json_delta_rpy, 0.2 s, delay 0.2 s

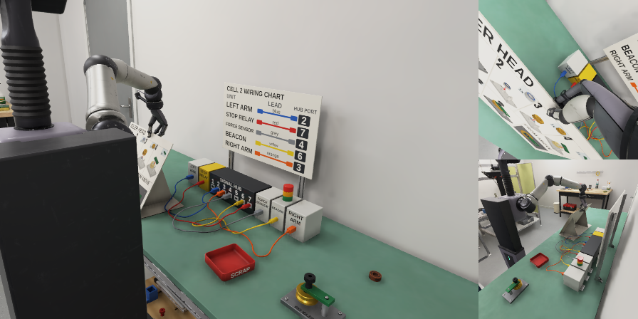R 434 -492 251, 6 50 -86, -10 -86 -51, 0, tips 13 31 105, 18 43 106, 3 44 105, -11 43 103. Base. Camera -675 166 585, 65 -69 -32, -72 -69 4

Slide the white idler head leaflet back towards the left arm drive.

{"arm": {"index": {"index_x": -0.2, "index_y": -1.6, "index_z": -0.4}, "middle": {"middle_x": -0.3, "middle_y": -1.3, "middle_z": 0.0}, "ring": {"ring_x": 0.6, "ring_y": -2.8, "ring_z": -1.4}}}
